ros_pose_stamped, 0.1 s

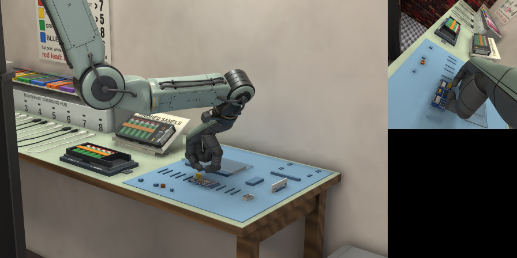R 355 319 25, 9 -5 -99, -81 57 -11, 4, tips 23 39 129, 24 73 131, 8 52 89, -14 49 80. Camera 739 -1201 596, -25 93 -28, 96 26 0
pose: {position: {x: 0.3551, y: 0.3193, z: 0.0246}, orientation: {x: -0.461, y: 0.886, z: -0.045, w: 0.028}}
gripper: {position: 0.0042}
thumb: {thumb_x: 0.0225, thumb_y: 0.0395, thumb_z: 0.1290}
index: {index_x: 0.0239, index_y: 0.0733, index_z: 0.1306}
middle: {middle_x: 0.0080, middle_y: 0.0522, middle_z: 0.0892}
ring: {ring_x: -0.0138, ring_y: 0.0489, ring_z: 0.0795}

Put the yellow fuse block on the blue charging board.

pose: {position: {x: 0.3575, y: 0.3183, z: 0.0241}, orientation: {x: -0.462, y: 0.885, z: -0.044, w: 0.028}}
gripper: {position: 0.0043}
thumb: {thumb_x: 0.0228, thumb_y: 0.0392, thumb_z: 0.1283}
index: {index_x: 0.0241, index_y: 0.0738, index_z: 0.1310}
middle: {middle_x: 0.0080, middle_y: 0.0523, middle_z: 0.0895}
ring: {ring_x: -0.0138, ring_y: 0.0491, ring_z: 0.0792}
